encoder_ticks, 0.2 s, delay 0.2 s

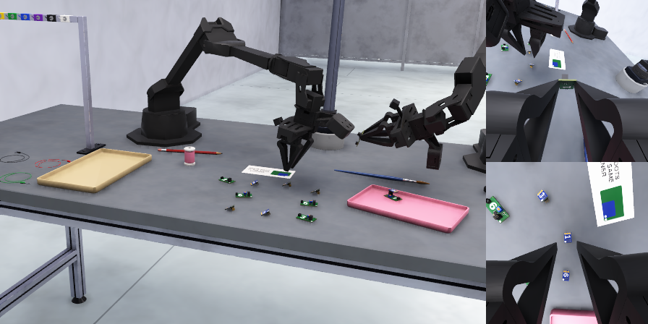R joints 54 47 51 -3 92 -20, 375 -49 52, -5 -15 -99, -96 27 1, 25. L joints 31 15 116 78 64 68, 314 108 116, -27 -86 -43, -96 20 21, 19. Camera 1492 97 413, -93 -21 -30, -23 97 2
2666,2579,2623,2016,3091,1824,25,2401,2221,3368,2936,2775,2822,19

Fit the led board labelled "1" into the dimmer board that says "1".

2666,2579,2644,2016,3069,1820,25,2401,2221,3368,2936,2775,2822,9
